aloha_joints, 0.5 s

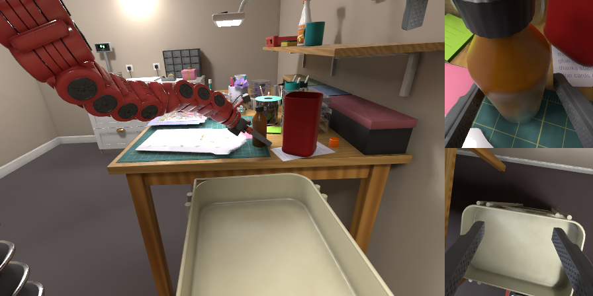R joints 28 25 -35 13 -12 -39 -154, 658 61 1109, 22 25 -94, 10 -97 -23, 80. L joints 29 7 17 16 59 -14 144, 554 581 785, 71 28 -64, 36 -93 0, 80. Torso joints 739. Camera 445 -191 1100, -4 91 -41, 100 2 -6
[0.513, 0.114, 0.296, 0.273, 1.024, -0.244, 2.516, 1.00, 0.496, 0.435, -0.612, 0.233, -0.216, -0.687, -2.681, 1.00, 0.739]

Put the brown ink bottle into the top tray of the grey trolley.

[0.509, 0.113, 0.297, 0.274, 1.018, -0.242, 2.522, 0.40, 0.495, 0.436, -0.612, 0.233, -0.215, -0.687, -2.681, 1.00, 0.739]
